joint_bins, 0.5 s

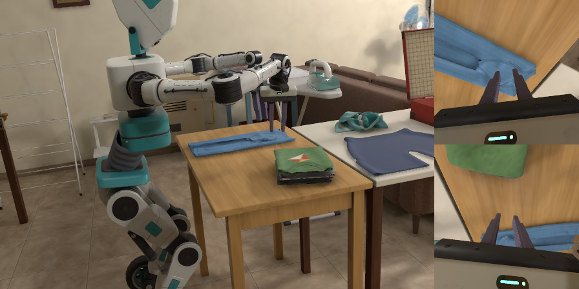R joints 91 44 -84 84 98 -90 -34, 527 -220 110, -1 18 -98, -96 27 5, 32. L joints 87 16 -81 69 89 -88 -4, 556 35 91, 3 -18 -98, 84 54 -7, 33. Torso joints 279. Base. Camera -39 -1706 582, 20 93 -31, 97 -24 -9

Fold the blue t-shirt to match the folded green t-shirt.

127 88 122 85 127 136 105 63 129 124 125 102 133 132 68 65 127 128 128 128
